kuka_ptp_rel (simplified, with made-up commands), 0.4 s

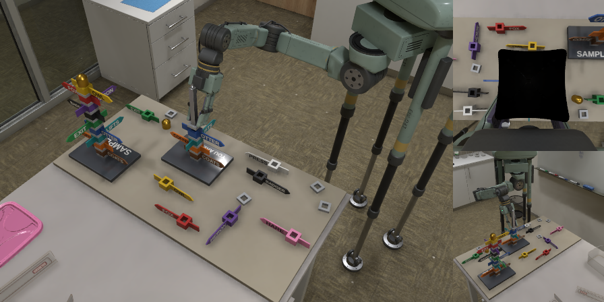R joints 71 85 -65 108 90 -90 5, 748 -109 950, 38 22 -90, 51 -86 0, 33. Torso joints 613. Base. Camera 1079 808 1802, -30 -63 -72, -91 42 0

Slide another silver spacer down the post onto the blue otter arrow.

PTP_REL {A1 0.62, A2 -0.75, A3 -1.30, A4 0.60, A5 -0.76, A6 1.06, A7 -0.25}
GRIP(48.0)
SET_torso({t1 1.5})
